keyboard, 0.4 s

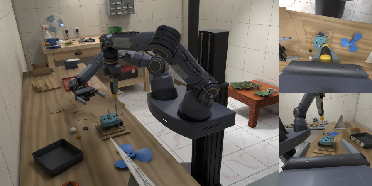R -277 509 1180, 65 7 -76, -76 0 -65, 110. L -141 403 1046, 0 100 0, 46 0 -89, 29. Base. Camera 640, -2 38 92, 100 5 0

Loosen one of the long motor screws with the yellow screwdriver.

L> d2 s3 e50 x28
